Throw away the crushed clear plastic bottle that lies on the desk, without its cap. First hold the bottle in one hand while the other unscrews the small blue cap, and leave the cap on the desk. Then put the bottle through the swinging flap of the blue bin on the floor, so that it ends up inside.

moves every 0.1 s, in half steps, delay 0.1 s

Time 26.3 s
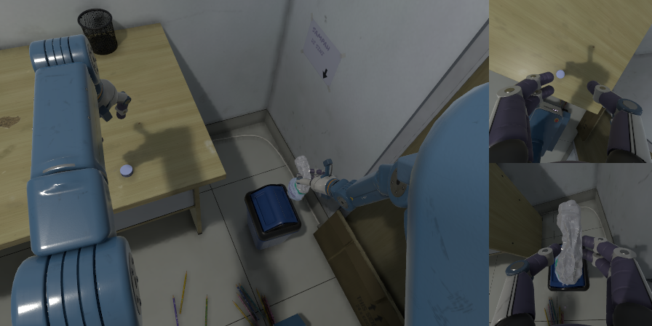C557 R579742395465567565593518531029t500477645i512523646m488523646e602627322 L445635358492595530565482573050t500534646i512467646m488467646e477579259

hold
hold
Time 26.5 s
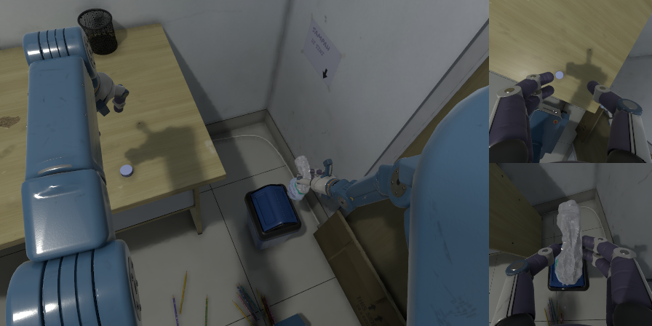C557 R579741395465567565593518531029t500477645i512523646m488523646e602626322 L445631358491594532566481573050t500534646i512467646m488467646e477578258

hold
R501498496
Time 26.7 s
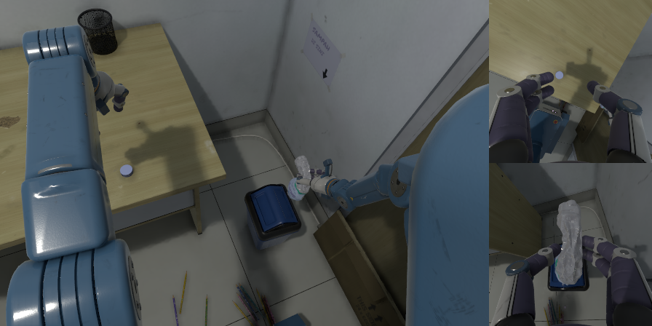C557 R578742395465568565593518531029t500477645i512523646m488523646e602626322 L445631358491594532566481573050t500534646i512467646m488467646e477578258

R501506496e484534500 L504510491e482560534
R501522496e484548500 L504526491e482574534
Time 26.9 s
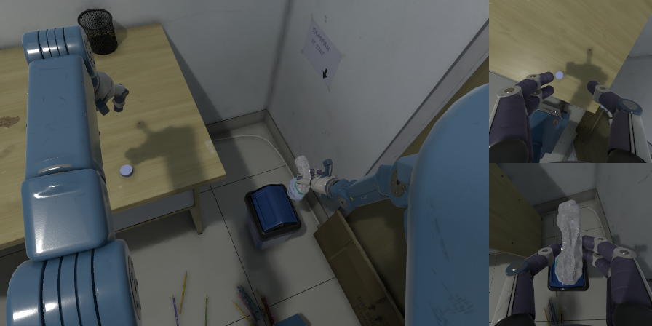C557 R579742395465567565593518531029t500477645i512523646m488523646e602627322 L445631358491594532566481573050t500534646i512467646m488467646e477578258

R501538496e484564500 L504542491e483588531
R501550496e482576501 L504552491e483592531
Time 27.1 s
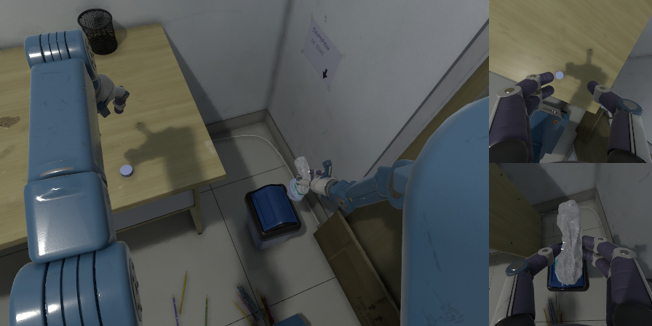C557 R579744395465567565593518531029t500477645i512523646m488523646e602629322 L445633358491594532566481573050t500534646i512467646m488467646e477580259

R501550496e482578501 L504552493e483594531
R499542496e484570500 L504546493e483592531
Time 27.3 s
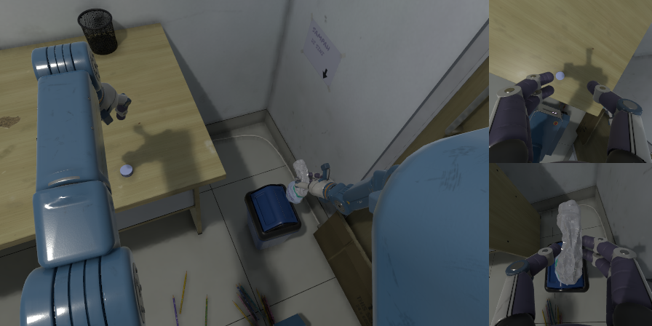C557 R579750395466568565593518531029t500477645i512523646m488523646e602634322 L445639358491594532566481573050t500534646i512467646m488467646e477585258

R501542496e484570500 L504546491e483592531
R501540496e485568500 L504544491e483592531
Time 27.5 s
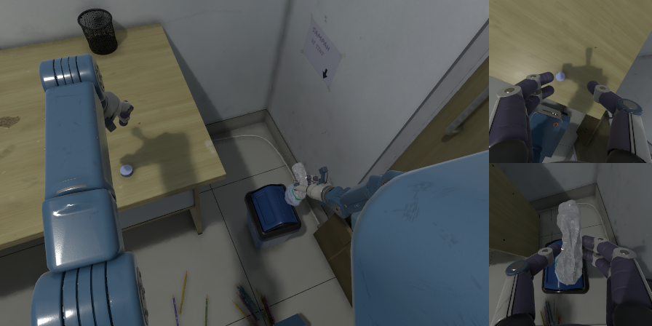C557 R578755395465567565593518531029t500477645i512523646m488523646e602639322 L445644358491594532566481573050t500534646i512467646m488467646e477589259

R501532496e488560501 L504536493e481594532
R501514496e490542501 L502518493e481582532
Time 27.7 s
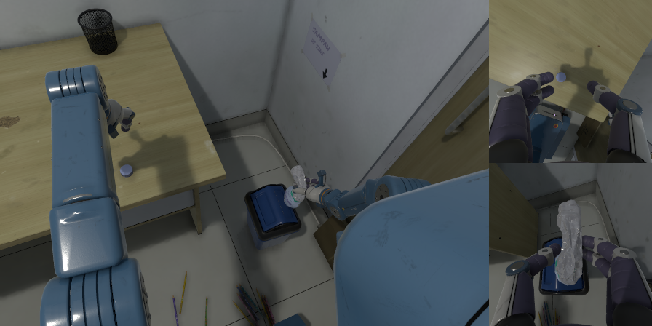C557 R578759395465568565593518531029t500477645i512523646m488523646e602644322 L445649358491594532566481573050t500534646i512467646m488467646e477594258

R501502496 Le481564532
hold
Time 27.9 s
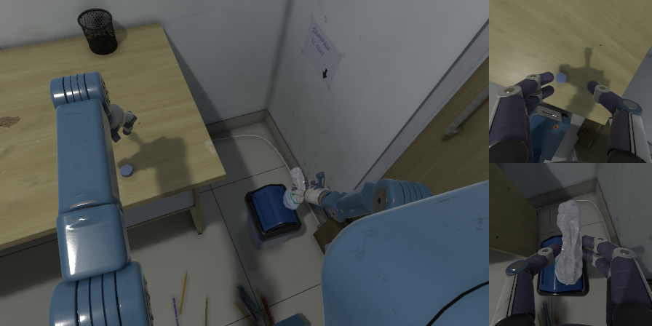C557 R578762395465568565593518531029t500477645i512523646m488523646e602647322 L445651358491594532566481573050t500534646i512467646m488467646e477598259

hold
hold
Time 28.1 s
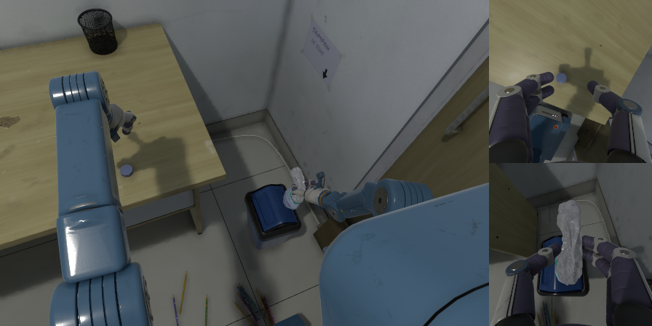C557 R578761395465567565593518531029t500477645i512523646m488523646e602647322 L445651358491594532566481573050t500534646i512467646m488467646e477598259

R497522495
R494546493498498501500
